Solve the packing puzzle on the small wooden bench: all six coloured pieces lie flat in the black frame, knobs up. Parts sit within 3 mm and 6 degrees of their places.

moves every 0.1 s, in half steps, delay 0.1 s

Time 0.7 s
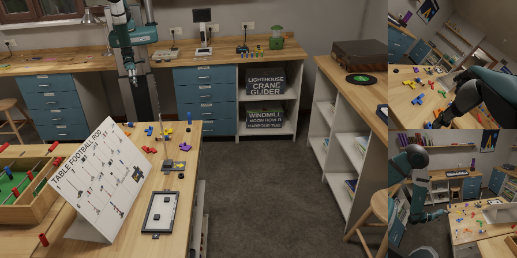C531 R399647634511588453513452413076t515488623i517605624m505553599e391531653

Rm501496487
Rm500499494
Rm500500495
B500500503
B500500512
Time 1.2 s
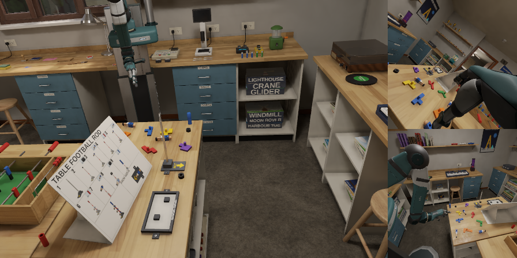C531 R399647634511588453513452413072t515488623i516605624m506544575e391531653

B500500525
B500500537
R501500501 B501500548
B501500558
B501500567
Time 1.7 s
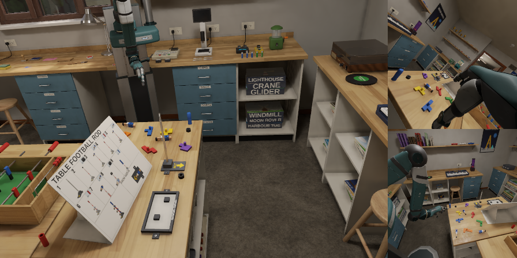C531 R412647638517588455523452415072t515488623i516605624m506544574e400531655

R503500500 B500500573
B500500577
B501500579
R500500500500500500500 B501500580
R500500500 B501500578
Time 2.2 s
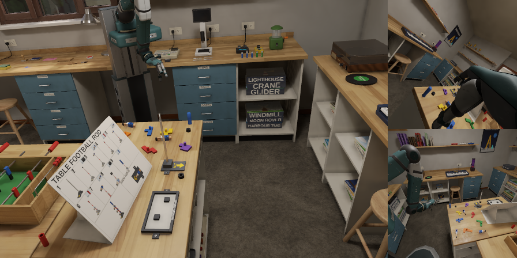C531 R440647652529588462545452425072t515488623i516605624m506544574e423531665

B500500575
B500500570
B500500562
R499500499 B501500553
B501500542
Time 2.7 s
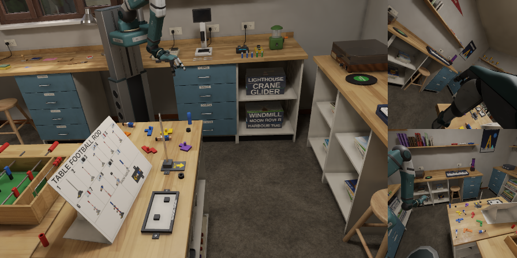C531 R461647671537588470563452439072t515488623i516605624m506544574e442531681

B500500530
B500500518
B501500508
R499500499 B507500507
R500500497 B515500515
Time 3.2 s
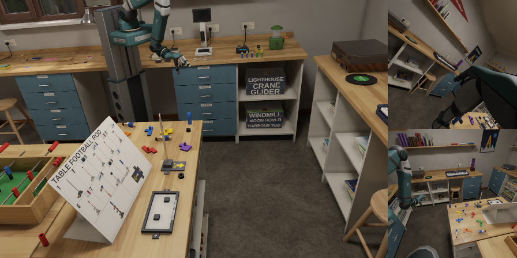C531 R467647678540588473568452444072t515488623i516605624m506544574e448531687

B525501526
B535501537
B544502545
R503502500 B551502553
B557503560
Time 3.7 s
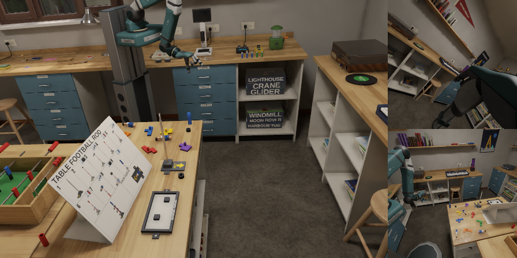C531 R488647680543588478574452453072t515488623i516605624m506544574e466531687

R501500501 B563504566
B567504571
B571505572
B571505574
B571505573
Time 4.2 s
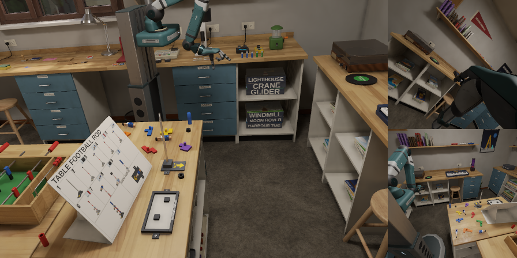C531 R530647692547588490584452473072t515488623i516605624m506544574e505531693

B569505571
B566504568
B562504563
B556503558
B549503551
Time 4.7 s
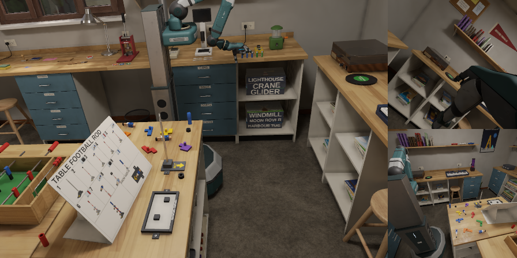C531 R568647714548588502588452495072t515488623i516605624m506544574e544531709

B541502543
B533502534
B524501523
R499498499 B514501513
B505501504
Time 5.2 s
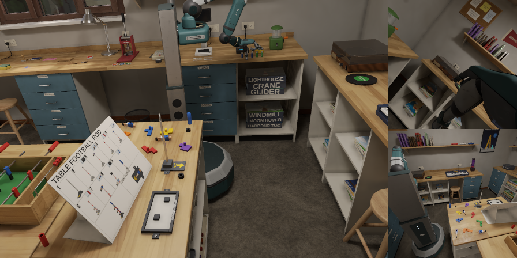C531 R585647730547588508588452506072t515488623i516605624m506544574e564531723

R497498497 B503501498
B506501492
R501502499500500500500 B511501485
B516500478
B520500471
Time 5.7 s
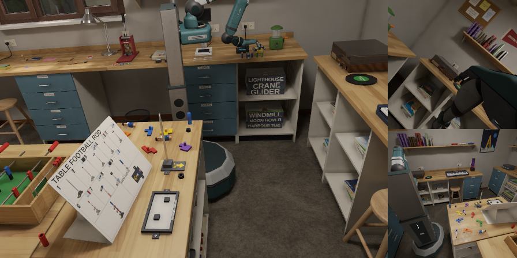C531 R589647727547588507588452504072t515488623i516605624m506544574e568531722

B524500466
B528500460
B532499453
B536499446
R500500497 B540498442
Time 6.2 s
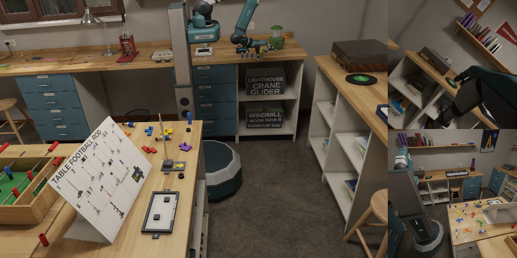C531 R604647712548588501588452493072t515488623i516605624m506544574e582531711

B543497437
B546497433
B550496431
B553496427
B555495424
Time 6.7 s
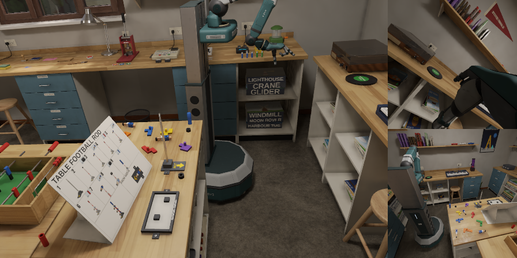C531 R624647683547588490584452473072t515488623i516605624m506544574e602531687

B557495422
B559495420
R500500497 B561495419
B563494417
B564494416
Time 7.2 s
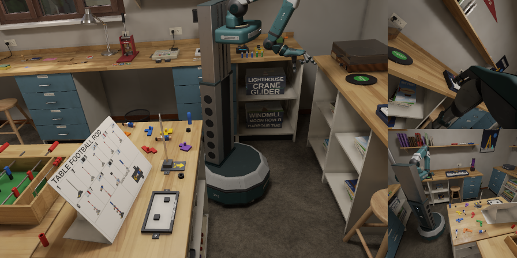C531 R640647639542588476572452450072t515488623i516605624m506544574e619531650

B566494415
B567494415
B566494414
B566494414
B566494414
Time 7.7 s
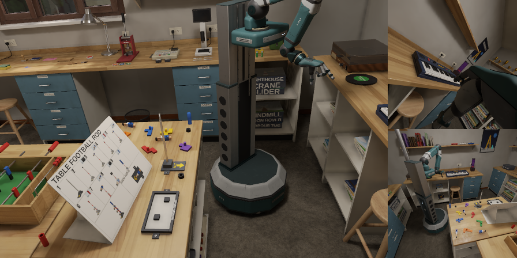C531 R642647587532588464553452430072t515488623i516605624m506544574e626531605

B567494414
B566494414
B565494416
B564494417
B562494419
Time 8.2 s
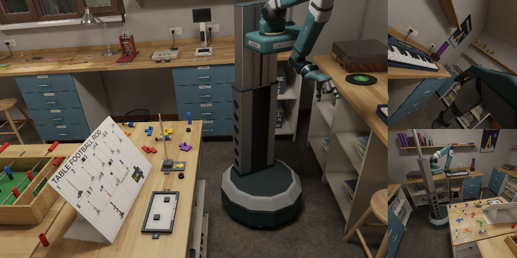C531 R628647537519588456528452417072t515488623i516605624m506544574e618531559

B560494422
B559495425
B557495429
B554495431
B551496435
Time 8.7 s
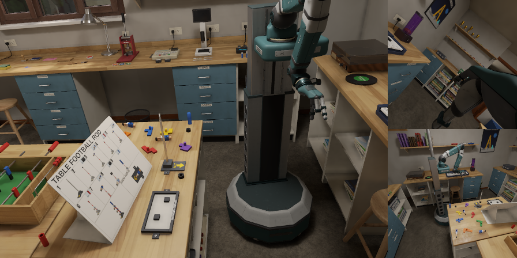C531 R602647498506588452502452412072t515488623i516605624m506544574e599531521

B548496441
B545497445
B542497449
B538498455
B534498460
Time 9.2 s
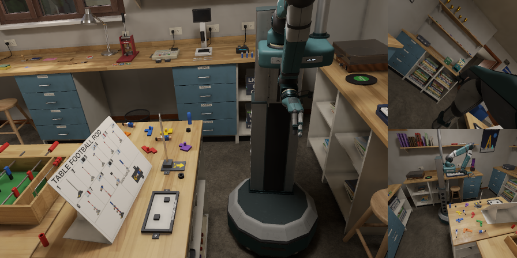C531 R574647474495588453482452414072t515488623i516605624m506544574e575531496

B531498465
R501500501 B527499470
B523499477
R501498501 B519499480
B515499484
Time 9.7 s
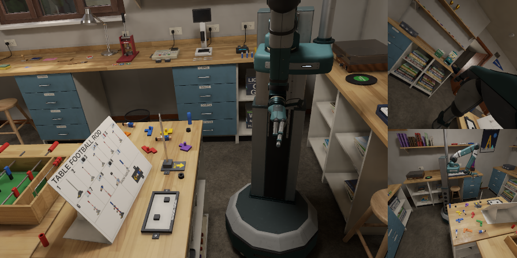C531 R555647462488588454471452417072t515488623i516605624m506544574e559531484

B511500489
R501500501 B506500493
hold
hold
hold
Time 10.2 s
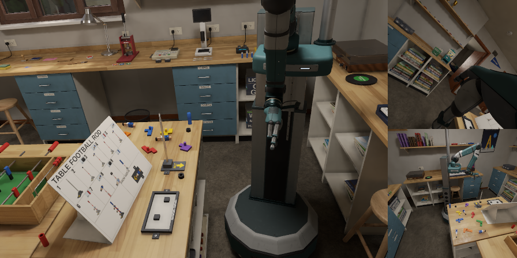C531 R551647459487588454469452418072t515488623i516605624m506544574e554531480

hold
hold
hold
hold
hold
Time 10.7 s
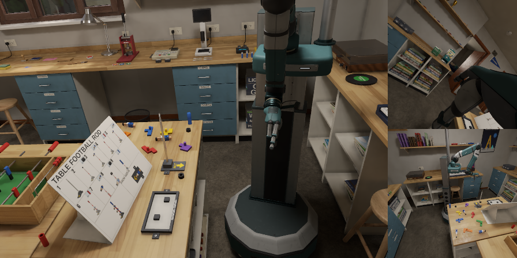C531 R551647460487588454468452418072t515488623i516605624m506544574e553531480

R496500501t500501500i500499500
R479496503500508497500t500512501i500489501
R454490506500516494500t500512501i500488501
R423484510502526493500t500515501i500485501
R397480515502534490500t500513500i500486500
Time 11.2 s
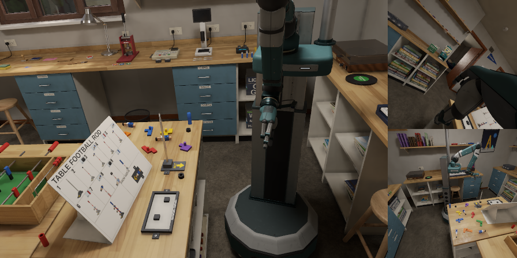C531 R544646461486588455461453421055t515499624i516594625m506544574e550530482

R380476516502538487500t500513500i500487500
R373474520502538487500t500513500i500488500
R370474523501538489500t500512500i500488500
R371476530499538487500t500510500i500488500
R377478546499538487500t500509500i500490500
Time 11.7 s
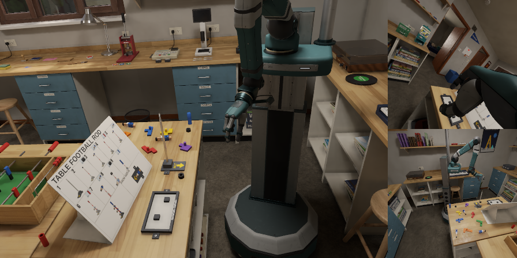C531 R513640465482590461432460438026t515518624i516573625m506544574e536517499

R386482568499540487500t500509500i500496500
R400486590498540489500t500499500
R414492605496540490500t501508498i501489498m500500499
R421494612496540490500t500503500i499498500m500500501
R425496616496542490500t501514497i501489497m500500499
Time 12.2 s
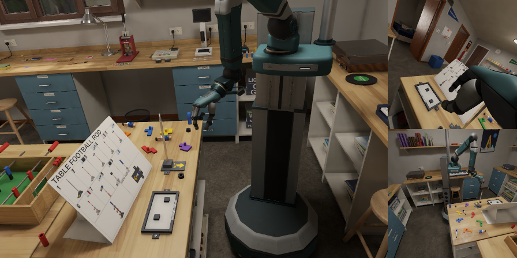C531 R488637485480592465411468468011t516527624i516562625m506544574e526510516

R426496618496540490500t499500501i499504501m500500501
R426498618496540490500
R426498615495540491500
R427496617495540491500
R426496618495538491500t500499500
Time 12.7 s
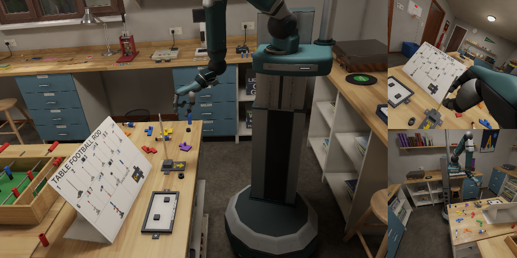C531 R469636514476592469403476503010t515529625i515565625m506544575e520508534

R426496618493538493500
R427496619493536493500
R429496618493534493500
R429496618493534493500
R429496618493532495500
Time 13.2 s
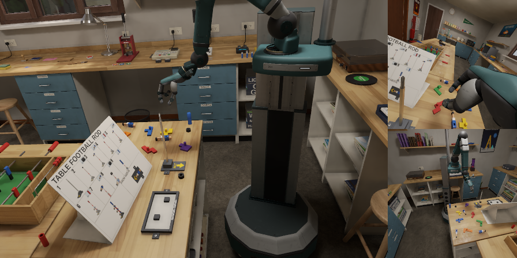C531 R450635543474592470408485536011t515529625i515565626m506544575e517507551

R429496618493532495500
R429498618492530494500
R430496620492530494500
R430498620493528495500
R430502617492526497500
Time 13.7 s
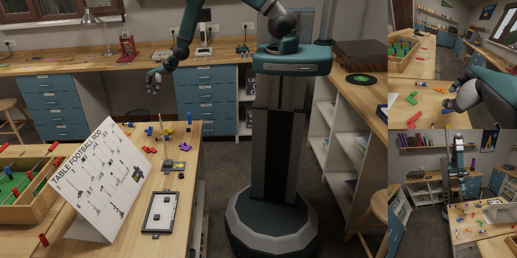C531 R431634572471591471421494561011t515529625i515565626m506544575e514511564

R433514611492524497500
R446546592494520497500
R464574565496512498500
R481578536
R495562515500502500500
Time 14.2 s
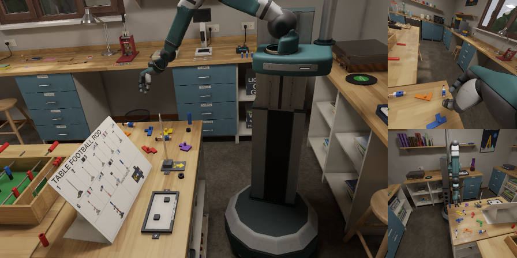C531 R417644595469590470432501573011t515529625i515565626m506544575e507525575

R501534504
R503514500
hold
hold
hold
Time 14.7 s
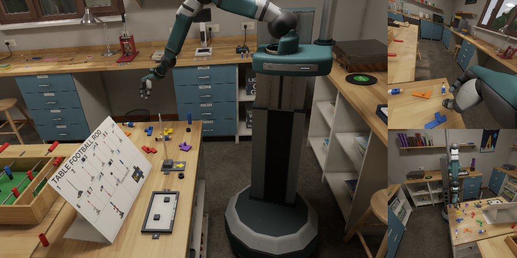C531 R417651595469590470432500573011t515529625i515565626m506544575e504532577

R500506500e500506500
R500518500e500518500
R500530500e500532500
R500542500e500542500
R500550500e499550501
R500554500e497552500
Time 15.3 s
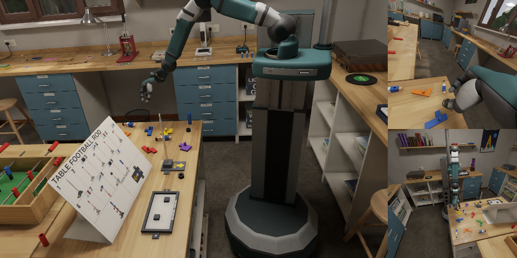C531 R417657595469590470432500573011t515529625i515565626m506544575e504538577

R500552500e499550501
R500546500e500546500
R500546500e500546500
R500544500e500544500
R500544500e500542500
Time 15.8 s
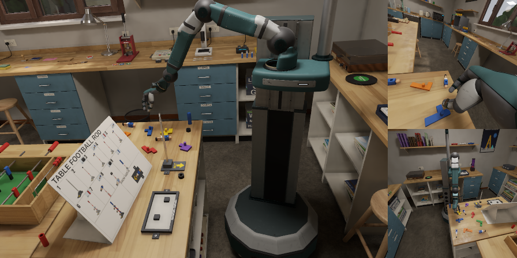C531 R417670595469590470432500573011t515529625i515565626m506544575e503552577

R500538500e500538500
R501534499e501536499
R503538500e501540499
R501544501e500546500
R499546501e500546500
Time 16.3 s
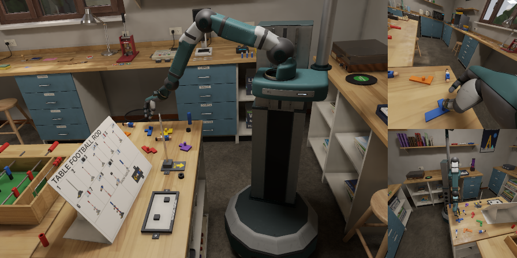C531 R417681595469590470432500573011t515529625i515565626m506544575e503562577

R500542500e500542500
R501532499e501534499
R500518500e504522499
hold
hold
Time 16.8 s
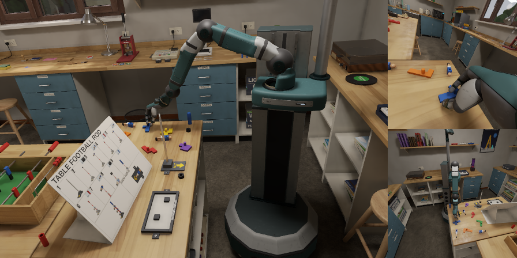C531 R417690595468590470432500573011t515529625i515565626m506544575e504572577

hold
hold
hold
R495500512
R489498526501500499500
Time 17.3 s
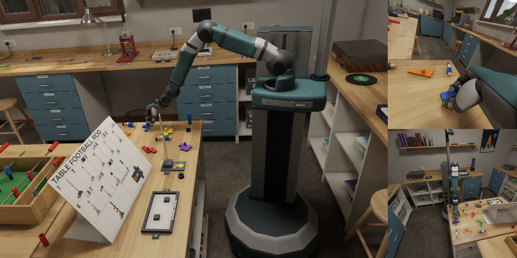C531 R417690596469590471432500573011t515529625i515565626m506544575e504572577

R484496542503500497500
R480498550504500496500
R484500544504500496500
R487502533503500497500
R495504518
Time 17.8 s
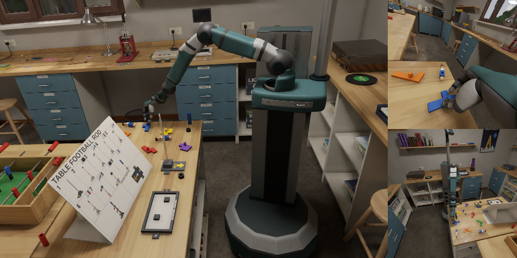C531 R413690606471592474432500574011t515529625i515565626m506544575e504575581

hold
hold
hold
hold
R499512501
R499522501t500506500i500495500
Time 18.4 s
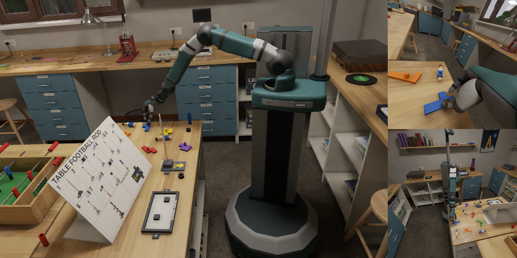C531 R412691608471592474433500574011t515529625i515565626m506544575e503577582

R500528503
R501524501i500494500
R500514500t500505500i501494500
Rt500505500i501494500
Rt500503499i500496499m500500499
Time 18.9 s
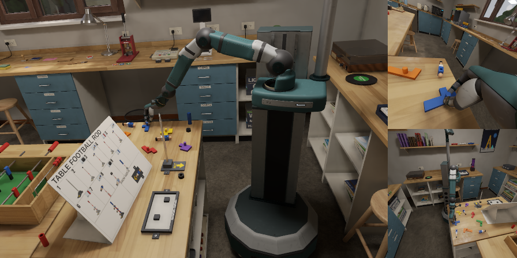C531 R412696608471592474433500574002t515534625i516559626m506544575e502581582

R500502500501498499500t500503498i500496498m500500497
R499502499507490493500
R499500499513480488500i500497499m500500497
R494498497521468481500m500500497
R493498495528458477500
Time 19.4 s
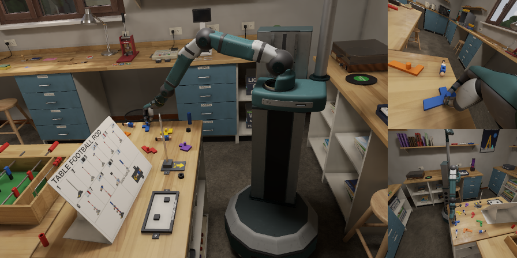C531 R412696608479595478426499567002t515534624i516558626m506544571e502581582

R495498494532450479500
R495498494535448482500
R496500493538446485500
R498500491537446488500
R500500492539448492500
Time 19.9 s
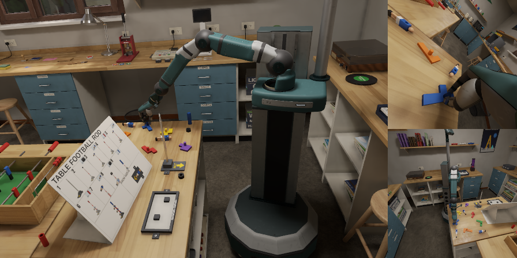C531 R412696608501600505403499526002t515534624i516558626m506544570e501583580

R500502492537452496500
R502502493531460499500
R502500496521472500500
R500492497508490500500
R500484500494508500500
